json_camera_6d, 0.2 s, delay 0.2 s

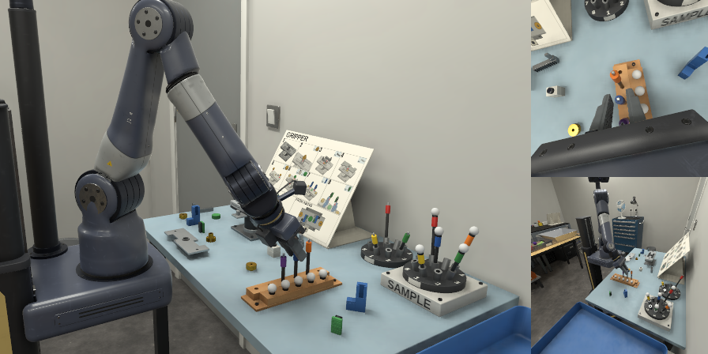R 67 167 987, 46 70 55, 62 20 -76, 24. Base. Camera 480, 2 -97 -24
{"arm": {"position": [0.067, 0.167, 0.987], "rotation": [0.640, -0.689, 0.340, 0.616, 0.197, -0.762], "gripper": 0.024}, "base": [0.000, 0.000, 0.000]}

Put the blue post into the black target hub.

{"arm": {"position": [0.067, 0.172, 0.988], "rotation": [0.643, -0.688, 0.336, 0.612, 0.198, -0.766], "gripper": 0.024}, "base": [0.000, 0.000, 0.000]}
